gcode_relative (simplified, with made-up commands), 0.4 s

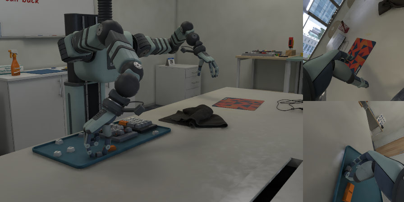R 534 -505 16, -1 1 -100, -40 -92 0, 13, tips 13 21 104, 13 57 105, 6 36 62, -8 34 55. L 377 378 128, 1 0 -100, -100 8 -1, 77, tips 12 6 104, 17 -82 106, 4 -85 105, -11 -85 102. Base. Camera 1171 -1070 334, -61 77 -20, 78 62 -1

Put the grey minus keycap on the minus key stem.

T1 G91 G1 X0.0 Y0.0 Z0.0 A0.0 B0.0 C0.0 S4.4
T1 M100 (thumb) -0.3 5.1 0.0
T1 M100 (index) 0.2 -5.3 0.3
T2 G91 G1 X0.0 Y0.0 Z0.0 A0.0 B0.0 C0.0 S76.9
